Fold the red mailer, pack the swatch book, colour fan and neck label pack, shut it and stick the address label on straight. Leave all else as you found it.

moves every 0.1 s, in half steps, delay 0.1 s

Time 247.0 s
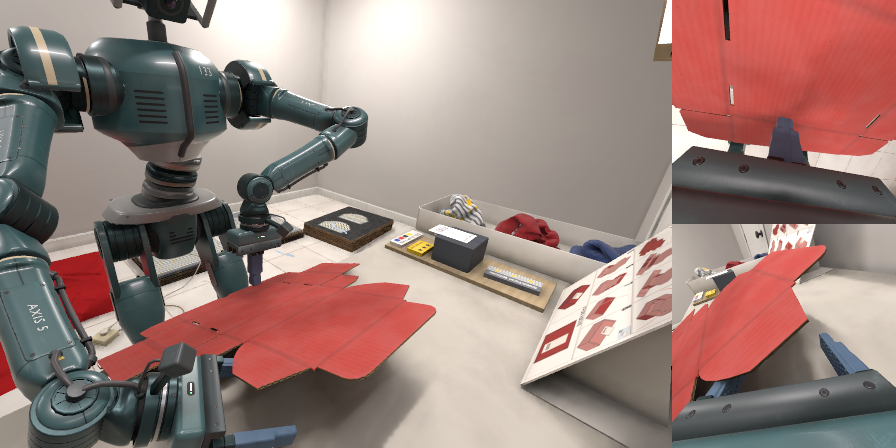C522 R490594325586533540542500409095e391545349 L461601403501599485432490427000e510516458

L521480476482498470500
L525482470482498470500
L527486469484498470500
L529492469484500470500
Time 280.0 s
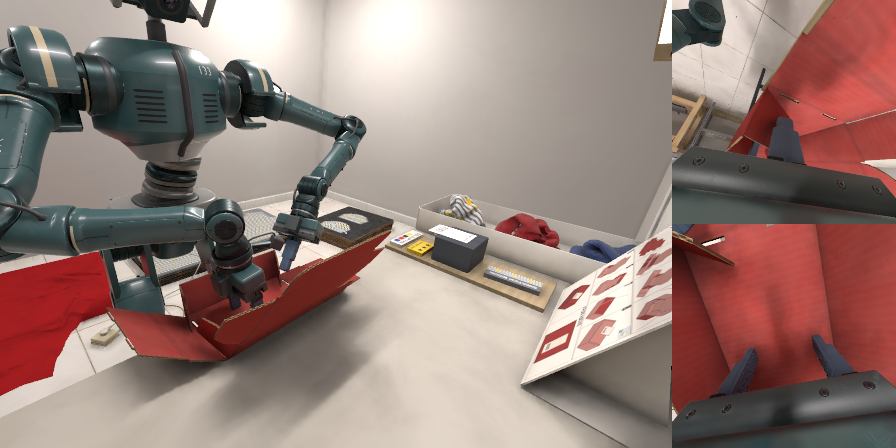C522 R464605380512598513576499435076e386549349 L475596411475577441592500462000e513524509

L474504488500514500500e506500473
L493502496e502500490
L500502500
hold
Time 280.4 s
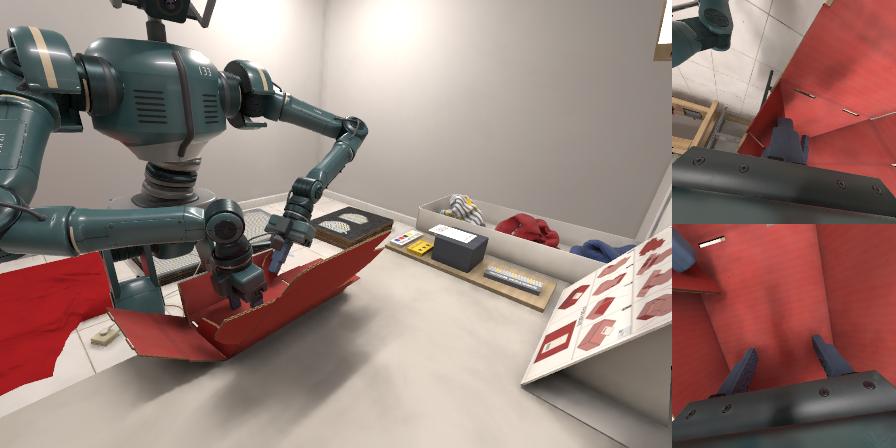C522 R464605380512598513576499435076e386549349 L470596409471577443589500454000e514524503

hold
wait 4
L500504498
hold
hold
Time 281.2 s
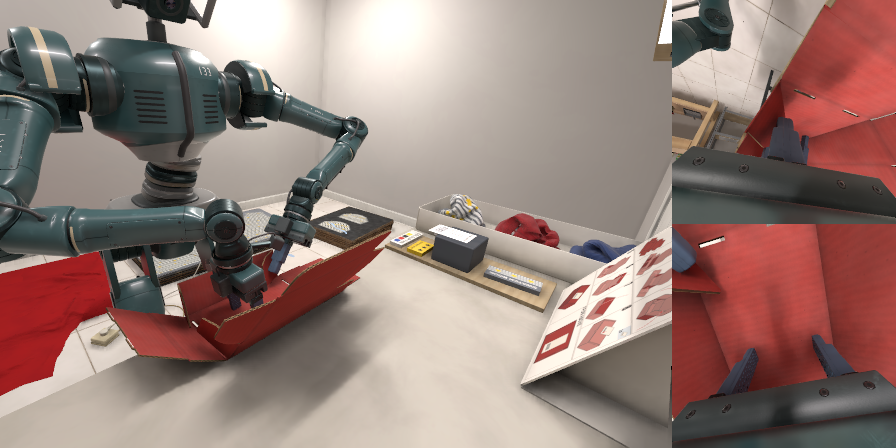C522 R464605380512598513576499435076e386549349 L470596409471577443589500455000e514524503

hold
L534498513500488500500
L566494526500478500500
L582494540500484500500
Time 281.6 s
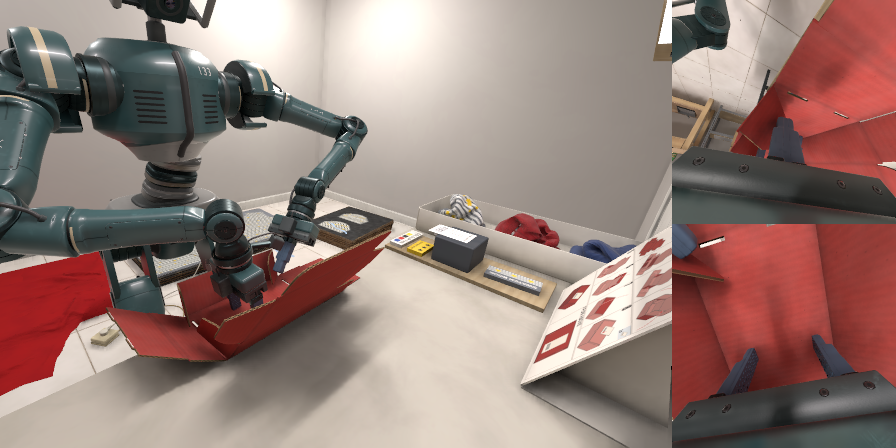C522 R464605380512598513576499435076e386549349 L475596411474577441592500460000e514524506

L585494542500498500500
L583500532502510498500
L576504516504516499500e498490510
L575508503504520499500e501504496
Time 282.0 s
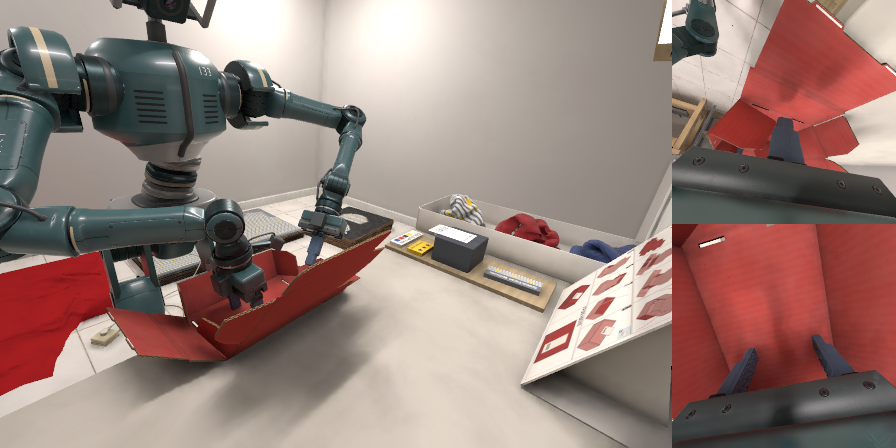C522 R464605380512598513576499435076e386549349 L493595419475577442592499460000e513516515

L583510495502524498500
L587508475502522498500
L581506454502512500500
L572506438500506500500
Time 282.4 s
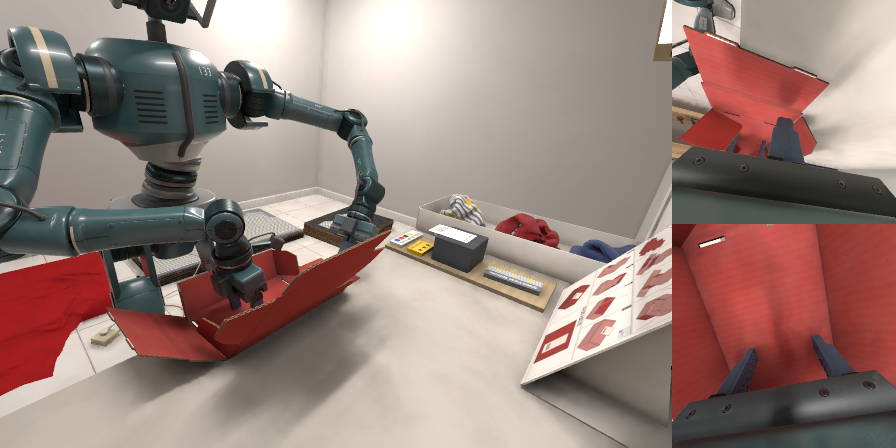C522 R464605380512598513576499435076e386549349 L510597416467579448584500446000e514519511

L565508432498502500500
L539512433495504503500
L496516434491506506500
L472516449489506506500
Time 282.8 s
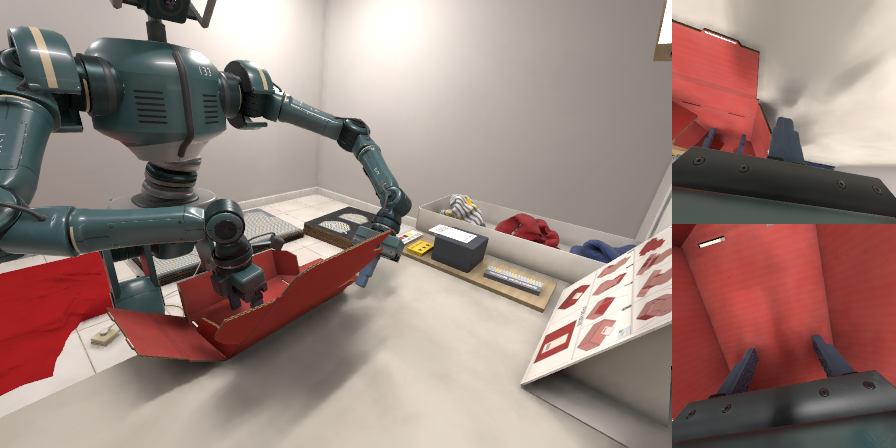C522 R464605380512598513576499435076e386549349 L521598403464577448583500444000e515525495

L483510474493504503500
L497504493
hold
hold
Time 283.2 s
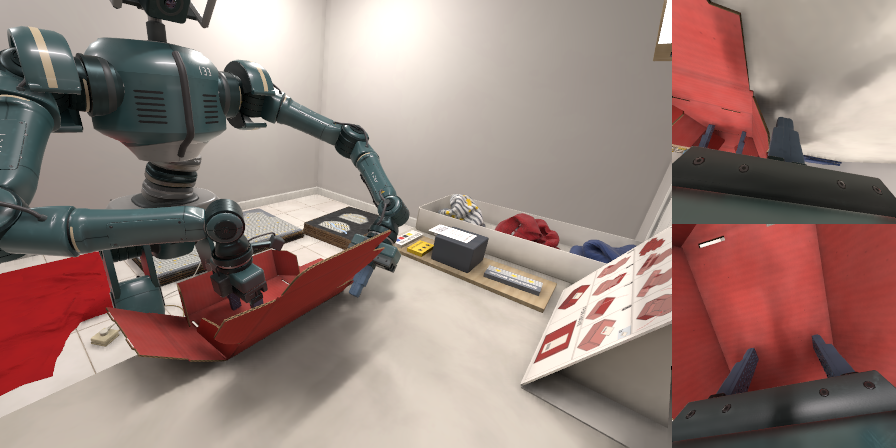C522 R464605380512598513576499435076e386549349 L517600396460573445581500441000e514529490

hold
L487500514495500497500
L470496526489500492500
L460500535488500489500
L456504534490500490500
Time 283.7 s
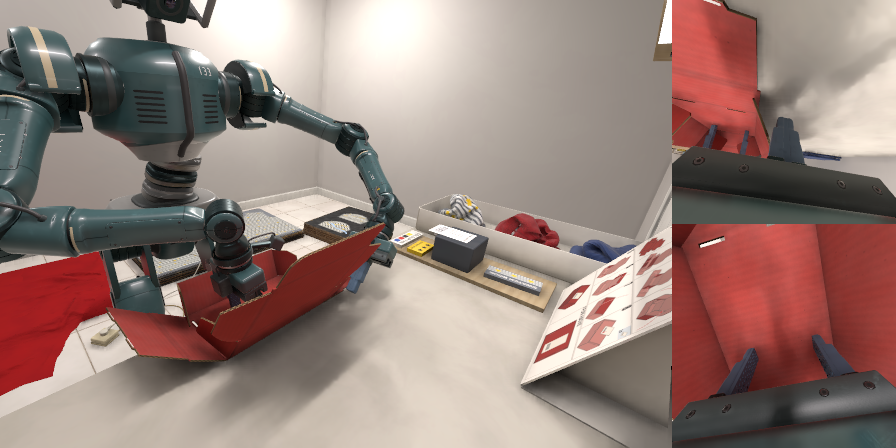C522 R464605380512598513576499435076e386549349 L515598399463572441581494442000e514527496

L459492522488494491500e498482549
L456486513487490493500
L457484501489490496500
L457486491490490498500
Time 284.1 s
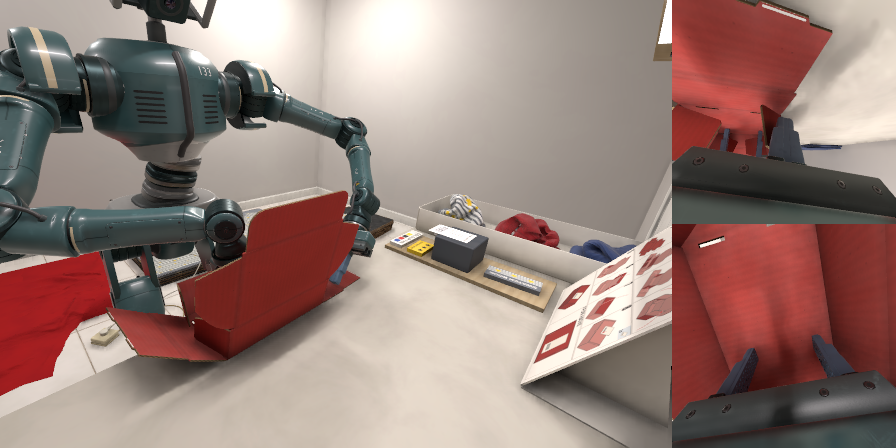C522 R464605380512598513576499435076e386549349 L505597404471569434583483446000e513524507

L459488483491490502500
L464492476493490503500
L471498471496488501500e508490471
L474500470495488503500e503506478
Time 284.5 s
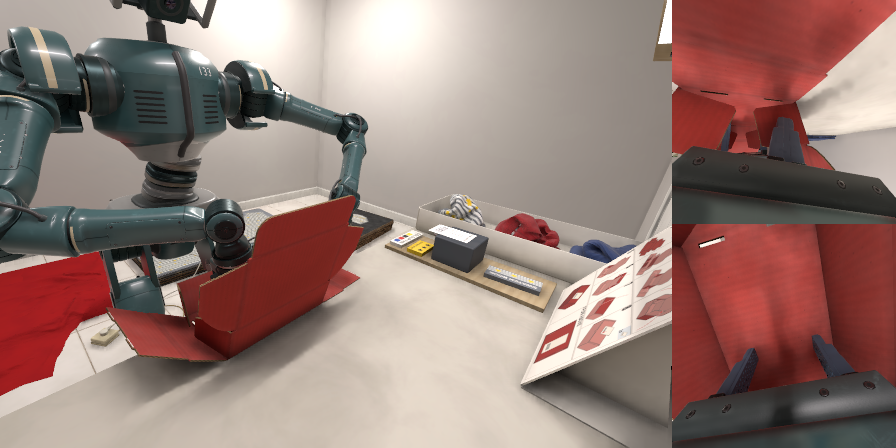C522 R464605380512598513576499435076e386549349 L497594402476565428586480453000e514521506

L478502469495488505500e491536492
L487508463499484506500e483558492
L494512460500482508500e482556486
L498508471501488506500
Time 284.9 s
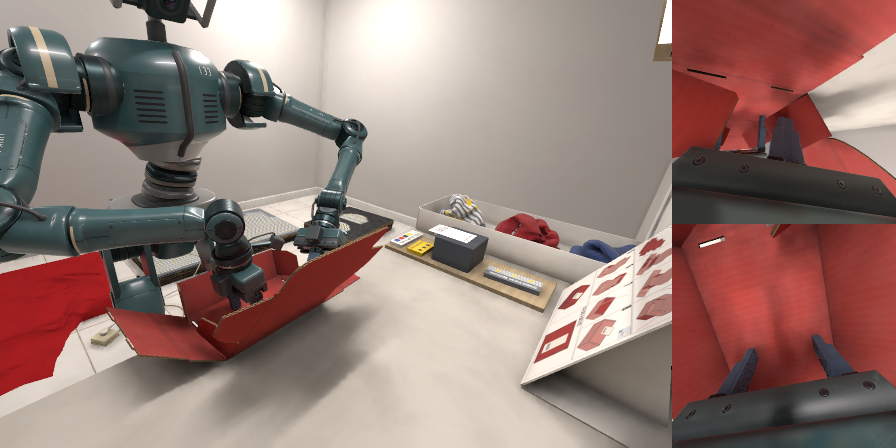C522 R464605380512598513576499435076e386549349 L491594394482562423591481464000e513528503

hold
hold
hold
hold
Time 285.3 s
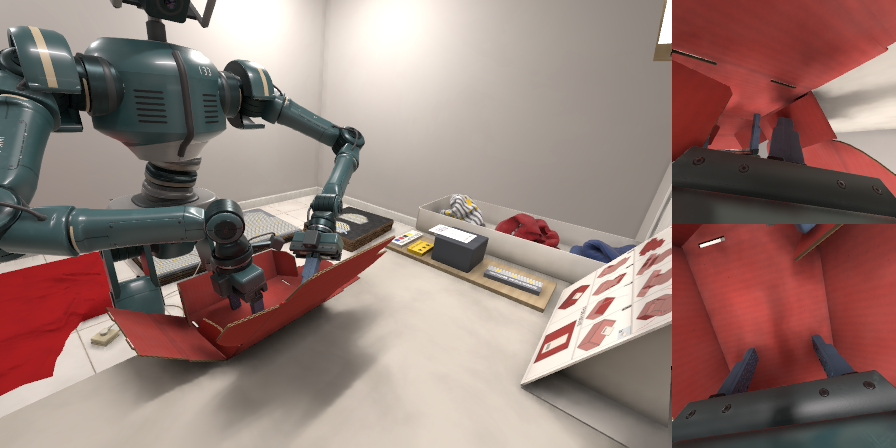C522 R464605380512598513576499435076e386549349 L491595391485562423593484468000e512532501

hold
hold
L508496532501510496500
L515490564502518492500
L522488570499514494500
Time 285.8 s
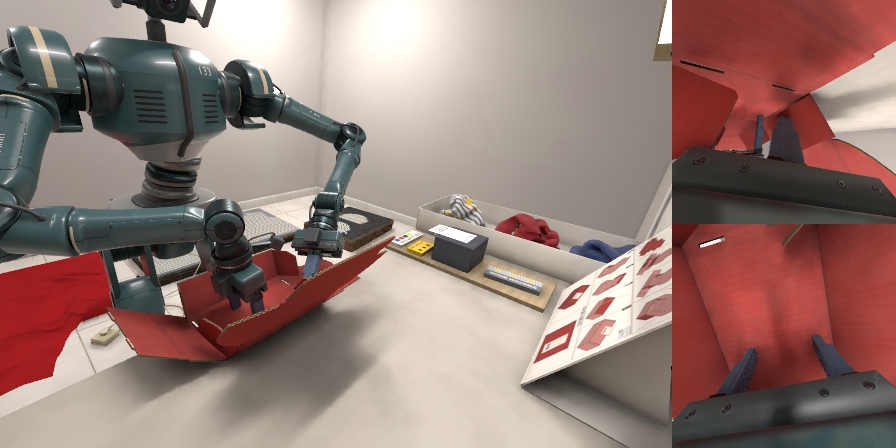C522 R464605380512598513576499435076e386549349 L491595394483562423592482465000e513529502

L518494561500506498500e508438528
L515496554e503448525
L514496558506500501500e493468542
L517496575514502501500e479486569
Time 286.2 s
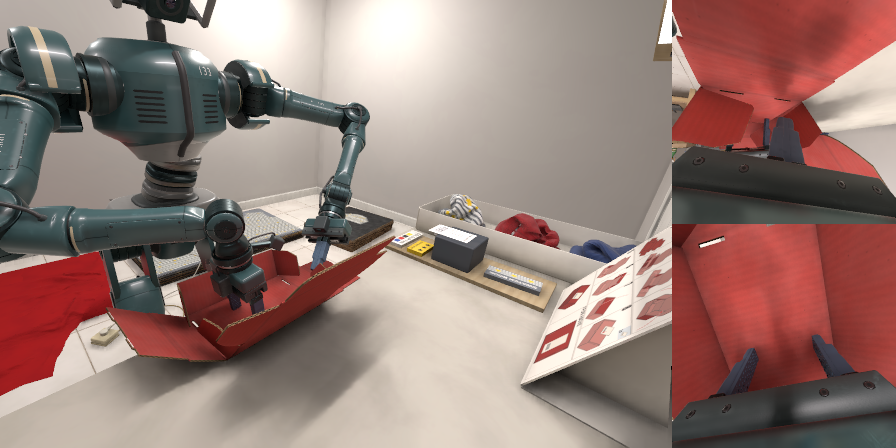C522 R464605380512598513576499435076e386549349 L495592409481563425589480460000e515514509

L515496593522504503500e473480580
L516496601528504502500e470474573
L516498599534504503500
L518504600536504502500
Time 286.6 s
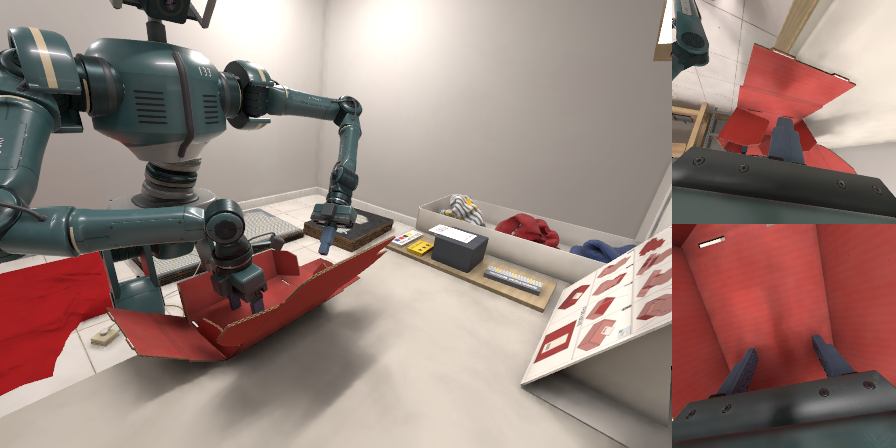C522 R464605380512598513576499435076e386549349 L498591430478575437589488455000e510510525

L521514596535504501500
L521544576524504501500
L520566549514502501500
L514548523
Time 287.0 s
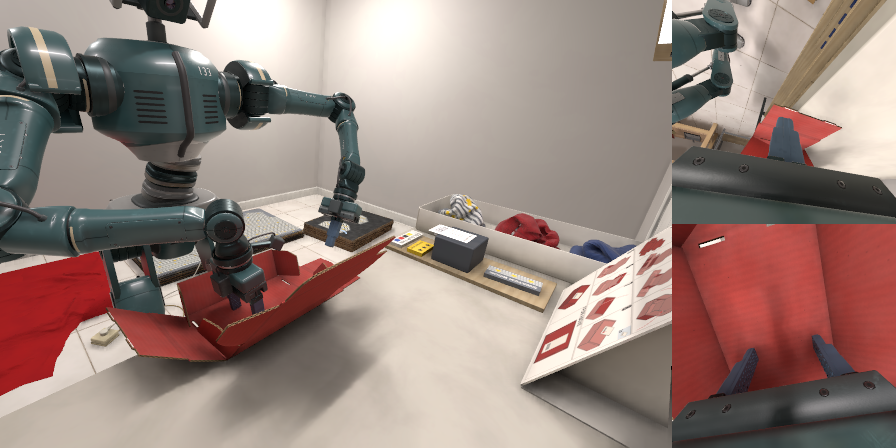C522 R464605380512598513576499435076e386549349 L502598448476586455588499452000e504507534

hold
L502502500
L500500500502500500500
hold
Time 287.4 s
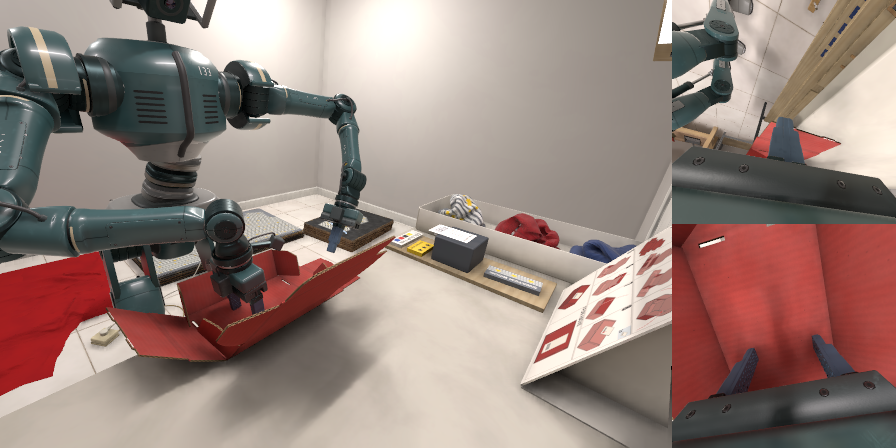C522 R464605380512598513576499435076e386549349 L503601450476586456587500452000e505508533

hold
L496532491507500495500
L491562486516500491500
L487572485519500490500
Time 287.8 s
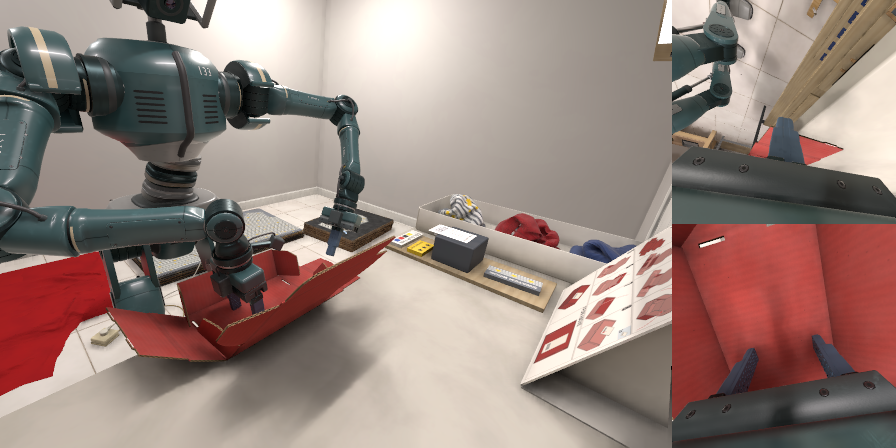C522 R464605380512598513576499435076e386549349 L502606449478589460587500451000e506509531

L489566485519500490500
L487538483511500494500
L487504483
L489476485498500502500
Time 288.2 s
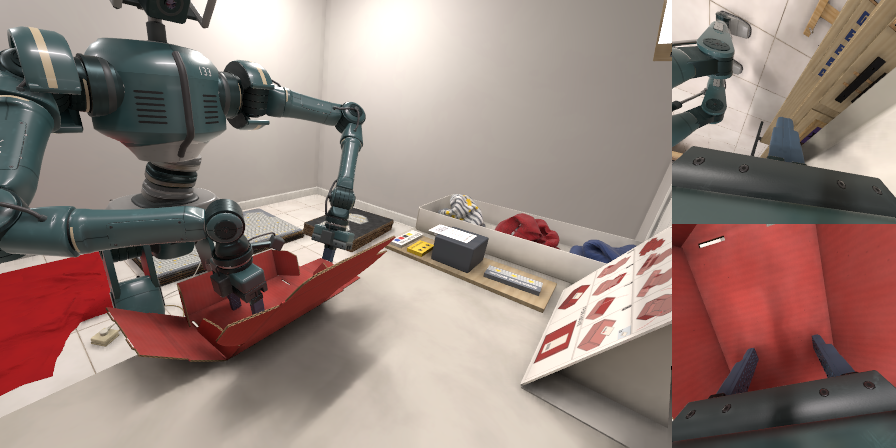C522 R464605380512598513576499435076e386549349 L499616446483594469587500451000e512514518

L492460488495500503500
L491450486493500505500
L488446481491500504500
L483440476491500506500
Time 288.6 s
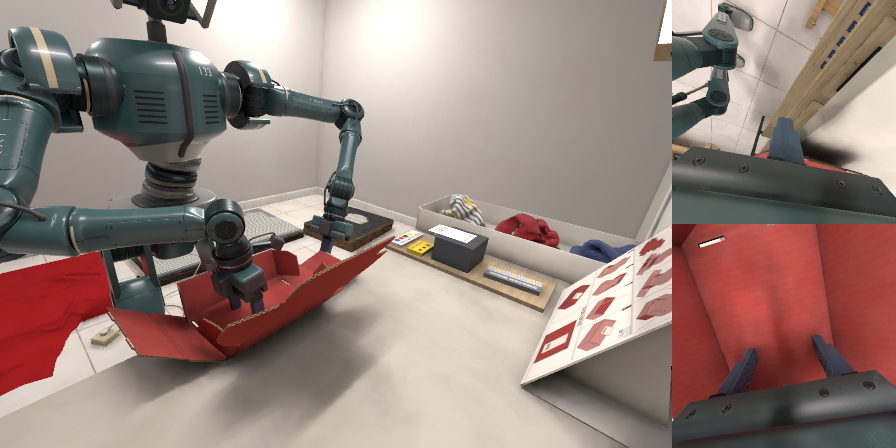C522 R464605380512598513576499435076e386549349 L497607444481592466587500452000e511512521

L478436471491500506500
L473436464488500508500
L468438459488500508500
L463442453493500505500
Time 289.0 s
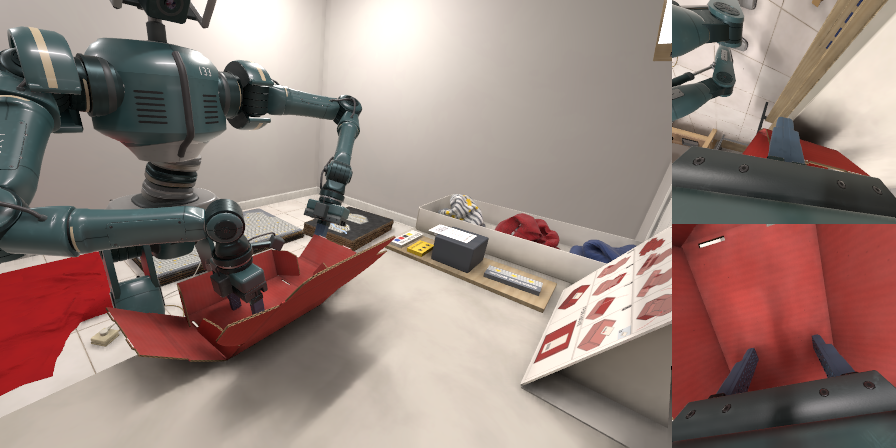C522 R464605380512598513576499435076e386549349 L492594438477588458587500452000e509509526

L459448451
L458458448
L458468446
L457480444e524498436
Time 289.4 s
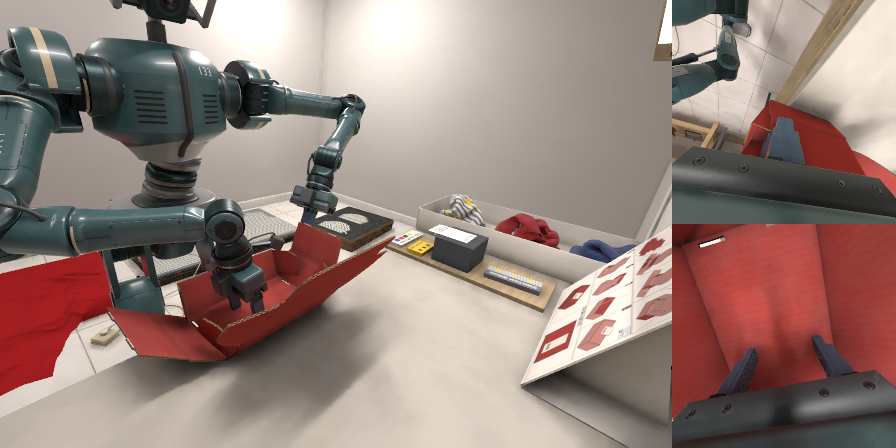C522 R464605380512598513576499435076e386549349 L483583427476587457587500451000e512508520

L458488446e521500431
L472496466
hold
hold
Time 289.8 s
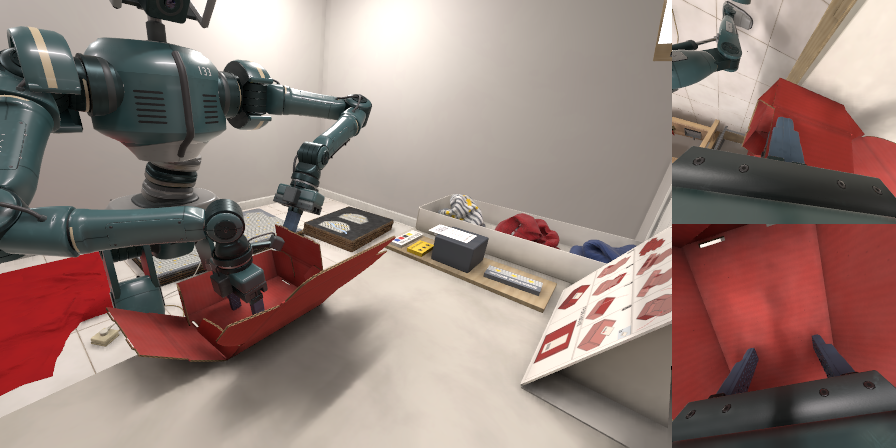C522 R464605380512598513576499435076e386549349 L475580418476587457587500451000e516508508

hold
hold
L530484533
L556466563
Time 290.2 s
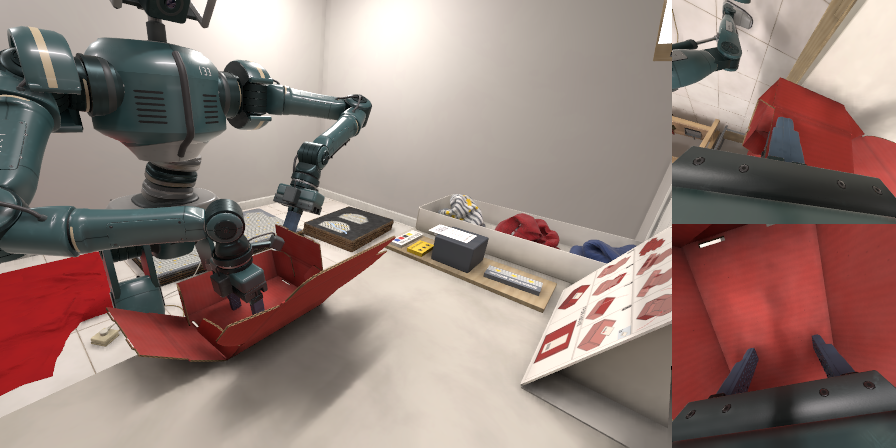C522 R464605380512598513576499435076e386549349 L476580419476587457587500451000e516508508

L558442563
L543424546
L516410513
L492410488500502500500
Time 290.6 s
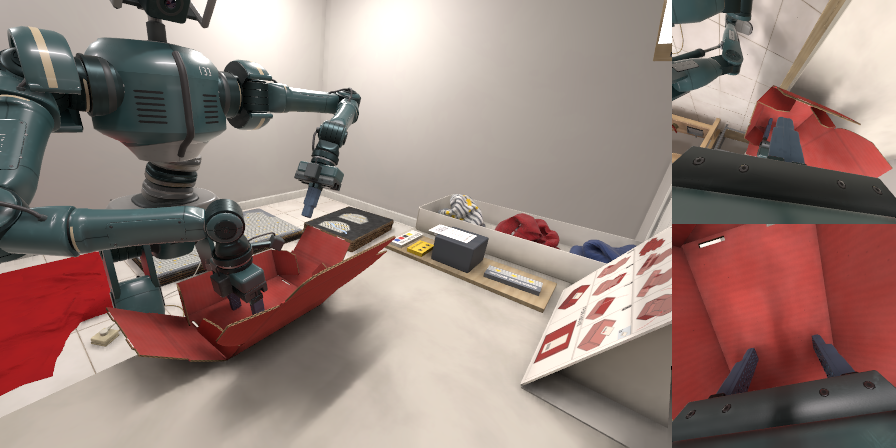C522 R464605380512598513576499435076e386549349 L487566431476587456588500452000e509503527

L499446487497514495500
L512488501494526491510
L521506506492532488506
L523506507493532486507
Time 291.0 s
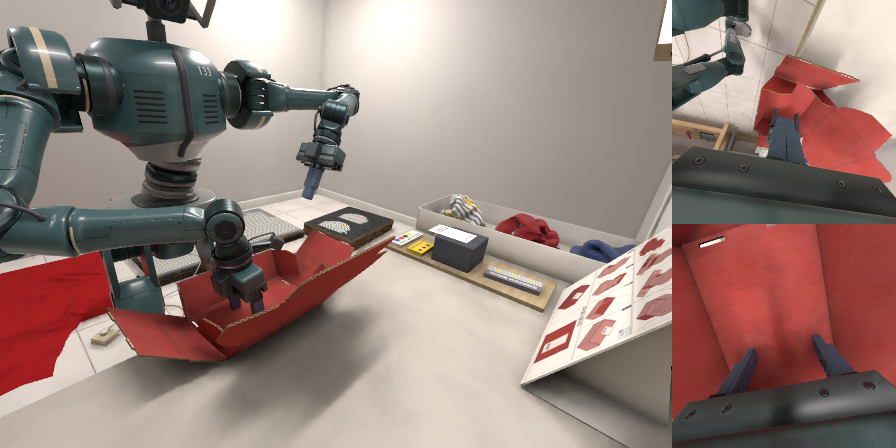C522 R464605380512598513576499435076e386549349 L487556430475587457580494441004e508501528

L523506507493532486500
L523508509492532488504
L523508509492532488500e495498505
L523506507493532486503e496494501
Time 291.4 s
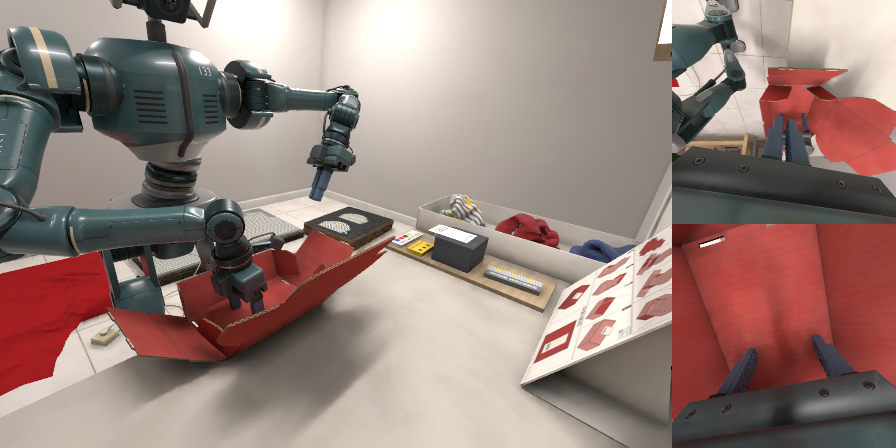C522 R464605380512598513576499435076e386549349 L492558432473587458562482424006e507502530

L521506506493532486500
L523506507493532486503
L523506507492532488500
L523508507493534486500
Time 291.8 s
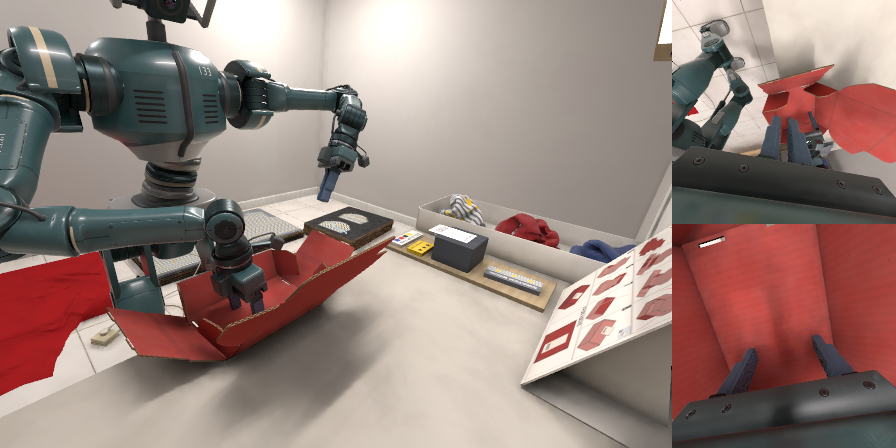C522 R464605380512598513576499435076e386549349 L496558434472587459540472413011e507501531

L521508506493534486500
R496514499 L523508507493532486505
R494480499 L523510507493530486500
R493438496500500502508 L523510505491530486500
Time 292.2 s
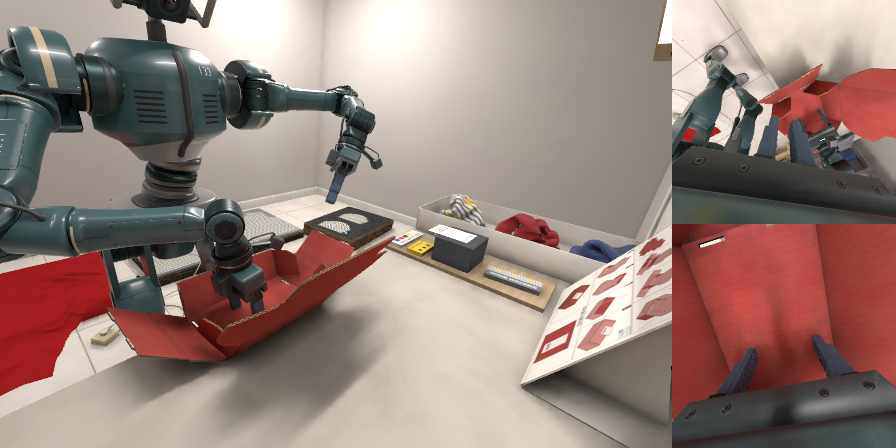C522 R463605380511599513576500435076e386549349 L501560436471588461514464408016e507502531

R495406493500500500500 L523510505491532484500
R493404492500500500515e502470480 L523512505492530482504
R486410481e492472480 L524516503492530482500
R472424466498502500509 L528520502492530482500
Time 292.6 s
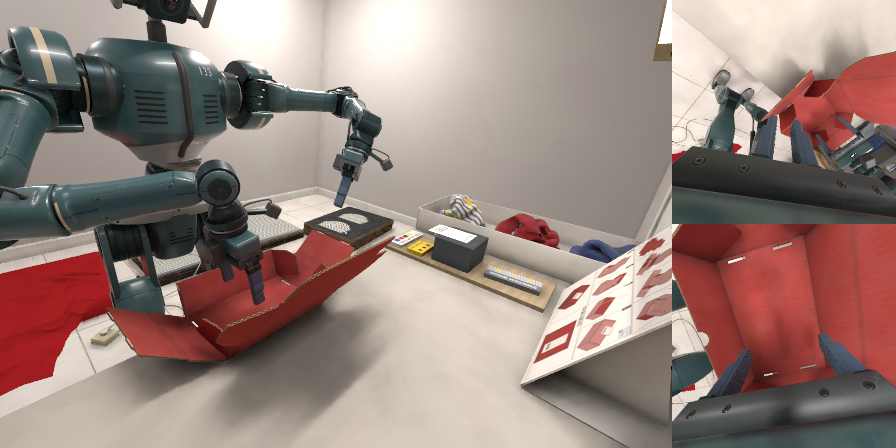C522 R462586378511599513575500434093e386543345 L506562437473589462487458410020e507503531

R458456446496504499500 L529524498490528481500
R447490434494506499506 L529526496490526480505
R450518436496506501500 L529528496488526477500
R460532449496504501503 L532530494488526477500
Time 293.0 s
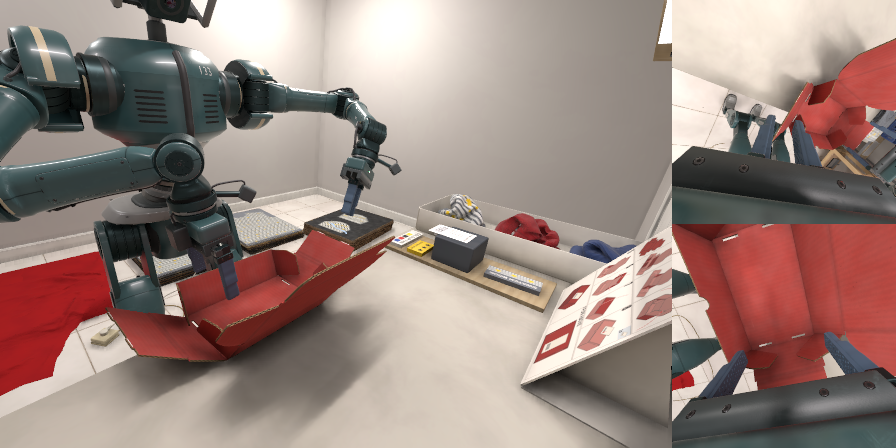C522 R452579366513599509573497432107e376538339 L513568436478589460462455419025e507503530

R478526471 L534530495488524479500
L530526494490522480505
L517518497493514486500
L506506499497506495500
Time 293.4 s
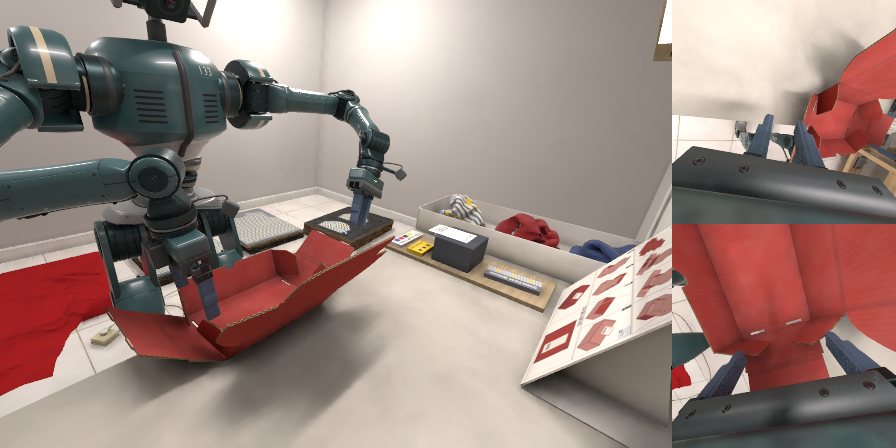C522 R448583360512599507572496431110e369538338 L519573435485589456442456431030e508505529

hold
hold
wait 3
L498498500
hold
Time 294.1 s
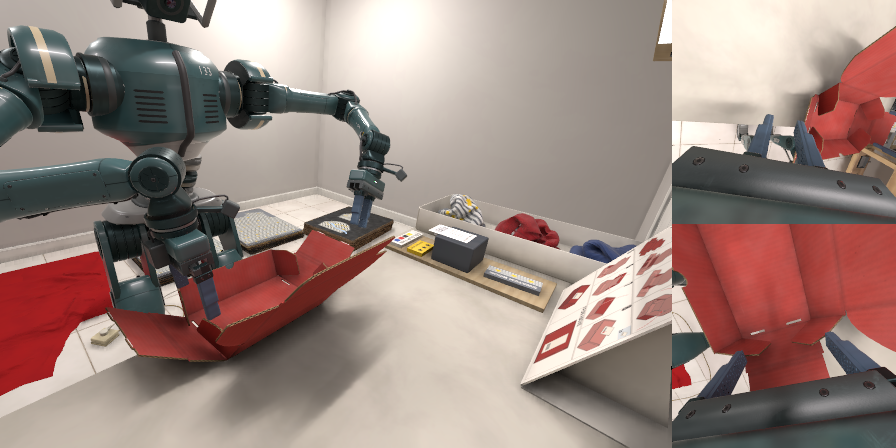C522 R448583360512599507572496431110e369538338 L519574435485589456441456432030e508505529

hold
hold
R496514499 L491528492
R496528499502498500500 L481554482
R497526504500498500500 L476564477e517510469
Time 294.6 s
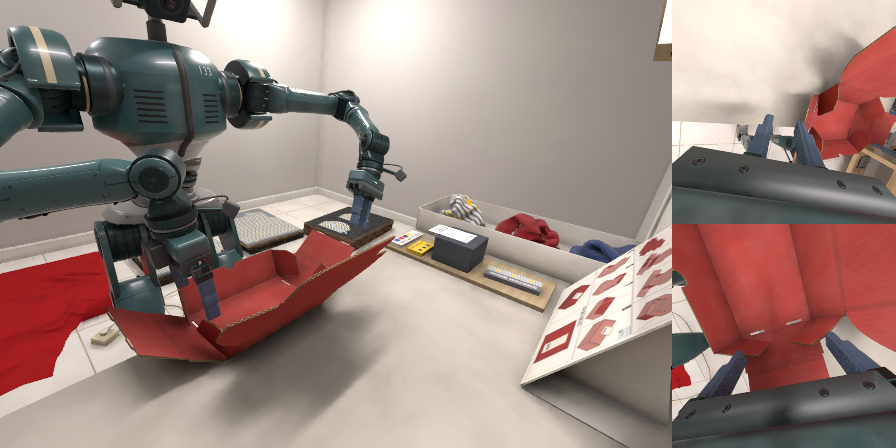C522 R448584361512599507572496431110e369538338 L519576435485589456441456432030e508505528

R498514508498498498487 L478558477e518506465
R498512512498496498500 L489534485e508510479
R500514510498498500479 L495510493e504504491
R498512508 L487494485e504500491
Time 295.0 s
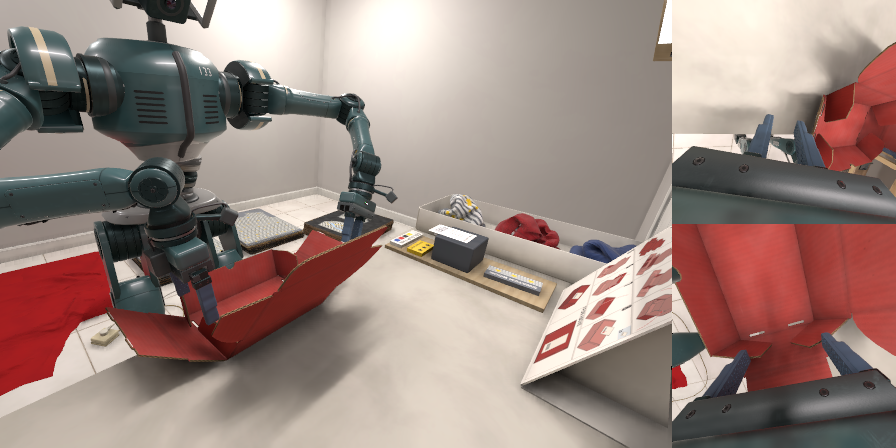C522 R448587361513599507574495433097e368539339 L514587430485589456441456432030e511508522

L477486473500498500505e508498483
L477482473
L482480478500500500511
L484480480
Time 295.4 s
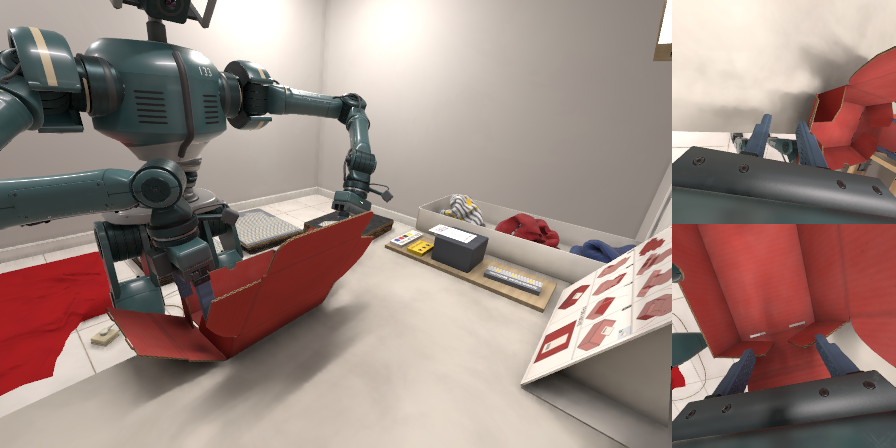C522 R448587362513599506574494433083e368540339 L511585426485589456441456432035e513507519

R499510504 L482484480500502500513
R499512506500498500500 L482486478
R500514510502496500488 L484488480500500500513
R498516512504496503500 L490492488
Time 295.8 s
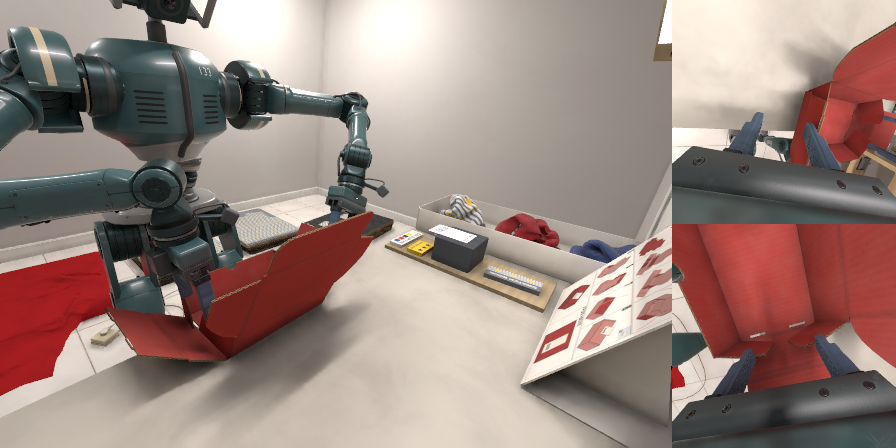C522 R448587362514599506574494433083e368540339 L507581421485589456441456432057e514506516

R497520514503498505464 L497498495
R498520512505498505500
R496520507507498508500
R497516505
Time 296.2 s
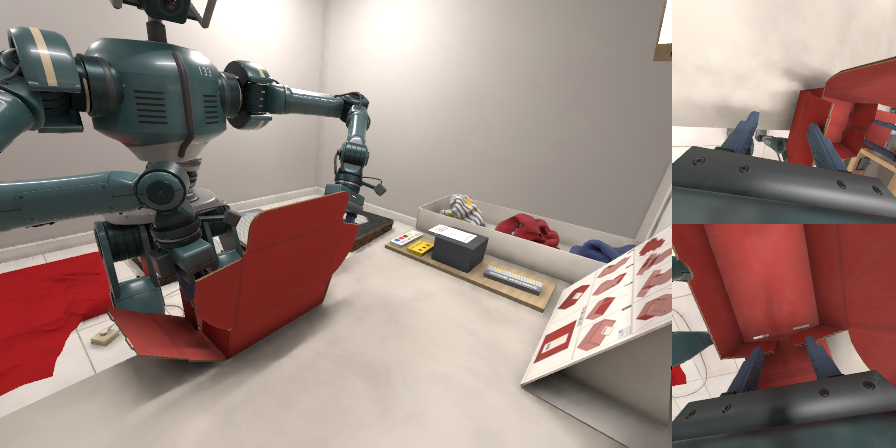C522 R448589364512599508575497434053e369541339 L505580420485589456441456432068e514506515

hold
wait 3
L502500498
hold
hold
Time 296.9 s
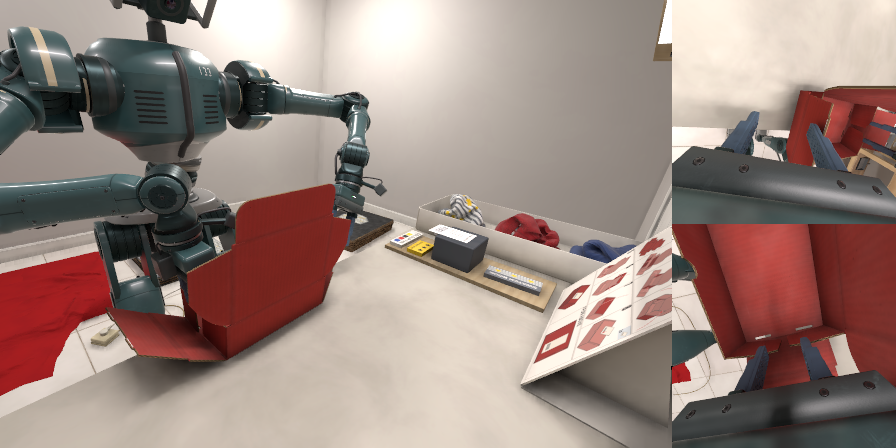C522 R447589364510599510576499435045e370541340 L506580420485589456441456432068e514506515

hold
R500512502 L492504488
R500514502502500502497 L483508476500500500514
L474514470
L472516468498498498514
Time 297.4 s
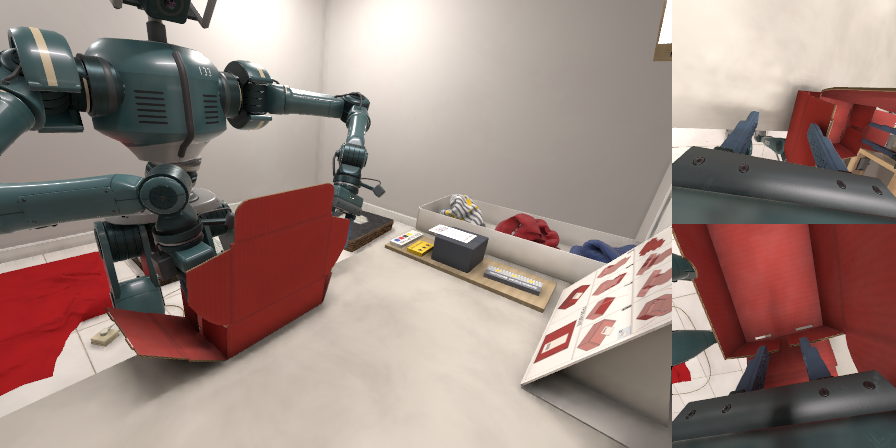C522 R447590364510599510576499435041e370541340 L504581417485589456441456432073e515507512

L471516465494498499500
L469516463491498502500
L469516463487496503500
R498512502502500500503 L469516463485496503491
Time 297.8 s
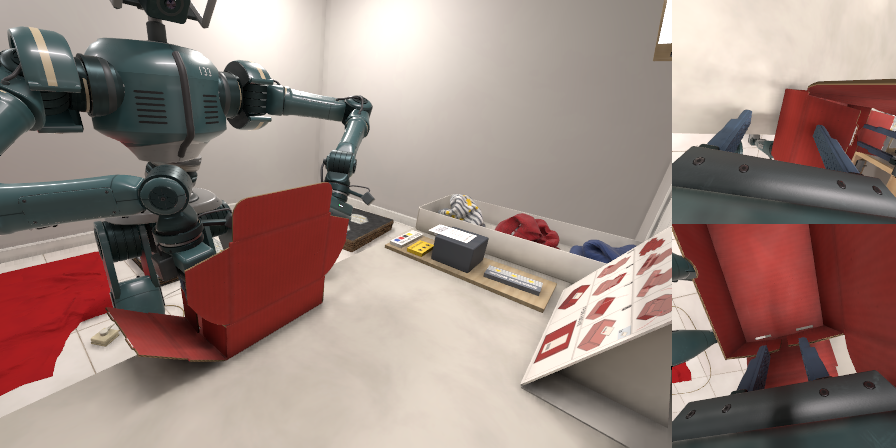C522 R447590364509599510576499435041e370541340 L497584410486587452442454433087e517509505

R498512502502500500503 L467514462486496499500
R498512502500500502503 L469516465489494494482
R498512502500500502500 L472518470497492485500
L480520477503492476488
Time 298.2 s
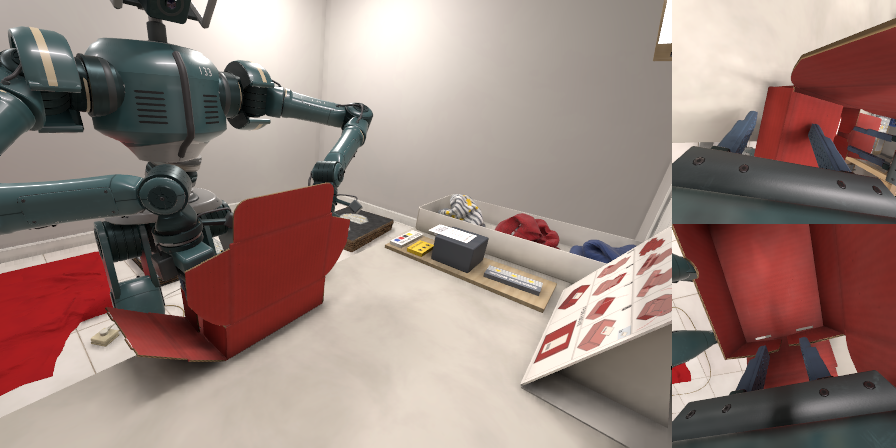C522 R447589364510599510576499435043e370541340 L491587403489582443444448435068e517515501

L489522485510494471500e500520451
L497524493515494468493e499514445
L504526501517494467500
L505528503517496469491
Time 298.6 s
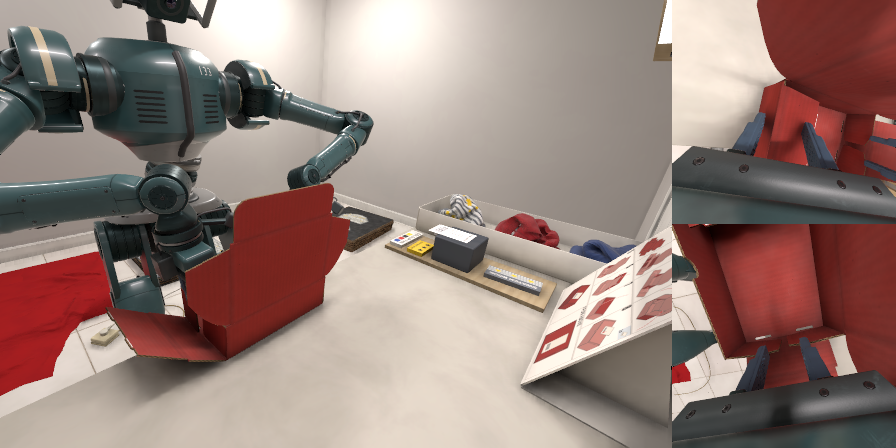C522 R447589364510599510576499435043e370541340 L488591399509585448439463430050e516520490

L504526503519498469500
L502520500523498470500
L500518498524498472500
L502514498524500472506
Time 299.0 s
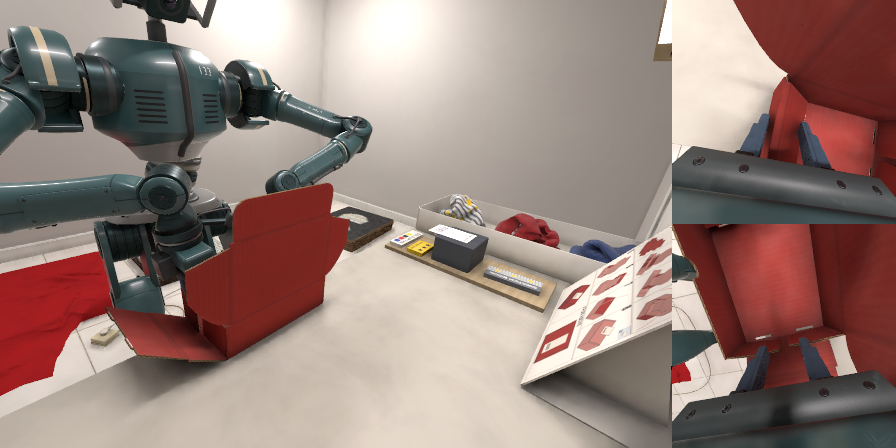C522 R447589364510599510576499435043e370541340 L488596400530587460435488425041e515523478

L505514503523502470500
L509512508520500472500
L512508511512500482497
L512506513505500495484
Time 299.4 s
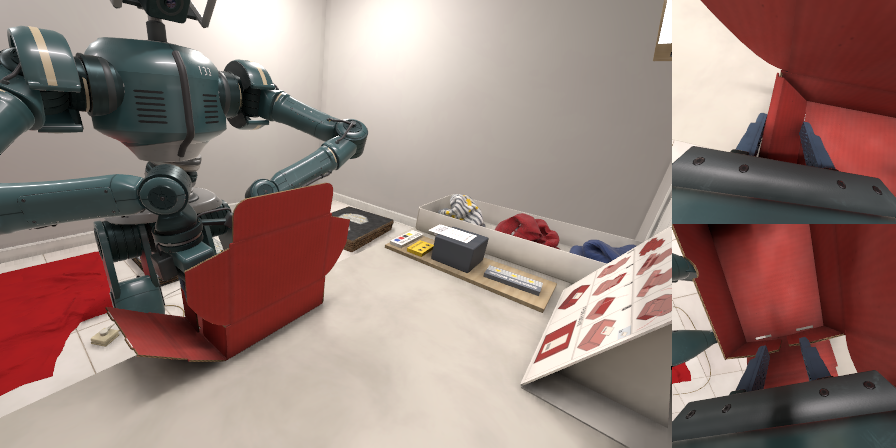C522 R447589364510599510576499435043e370541340 L489598400549583474435514425047e511524464

L514506513
L512504513
L512506511
hold
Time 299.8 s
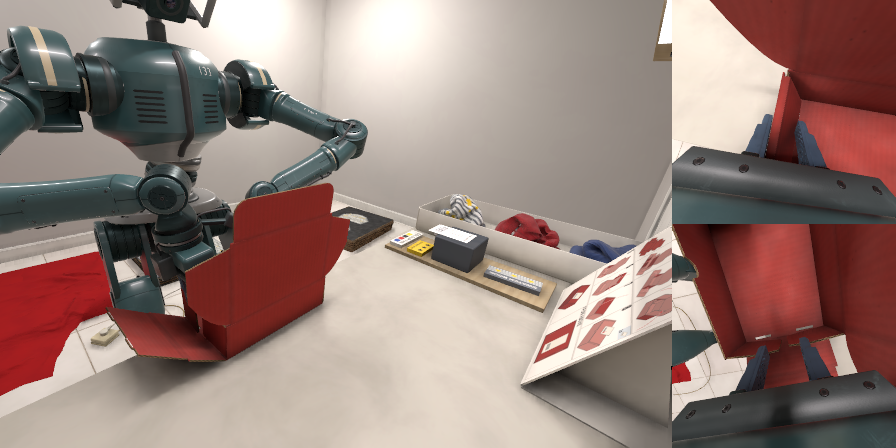C522 R447589364510599510576499435043e370541340 L490598402550583474435516426032e511524466

L509506506502498498490
L509506506502498498490
L507506506505498497490
hold
